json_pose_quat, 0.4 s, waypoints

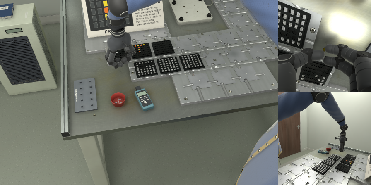R 861 -98 60, 0 0 -100, 48 88 0, 0, tips 0 -12 159, 15 10 161, -15 8 160. Base. Camera 195 644 1046, 39 -50 -77, -82 -58 -3
{"arm": {"position": [0.861, -0.098, 0.060], "rotation": [0.002, -0.245, -0.969, -0.002], "gripper": 0.000, "thumb": [0.000, -0.012, 0.159], "index": [0.015, 0.010, 0.161], "middle": [-0.015, 0.008, 0.160]}, "base": [0.000, 0.000, 0.000]}

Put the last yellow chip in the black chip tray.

{"arm": {"position": [0.855, -0.190, 0.059], "rotation": [0.001, -0.449, -0.893, 0.003], "thumb": [0.000, -0.010, 0.158], "index": [0.015, 0.007, 0.160], "middle": [-0.015, 0.009, 0.160]}}
